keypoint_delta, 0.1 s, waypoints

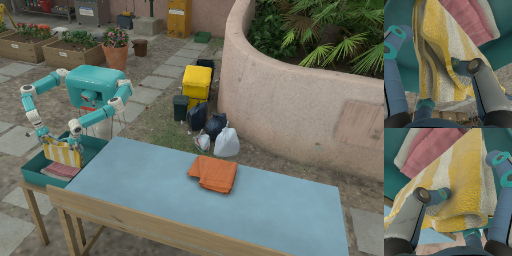R -915 1221 1632, 29 96 -7, 30 -2 95, 4, tips 0 -3 121, 63 0 123, 0 14 125, -101 0 104. L -723 1208 1563, -28 95 17, -29 9 -95, 4, tips 0 6 122, 60 0 123, 0 -11 126, -97 0 107. Base. Camera 2095, 3 54 84, 100 -5 0

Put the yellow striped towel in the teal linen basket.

R498505494501499505498500496t500521484i501500500m500463471r500500500 L500505496501499500498501492t500477482i500500500m500537470r500500500 B499500500
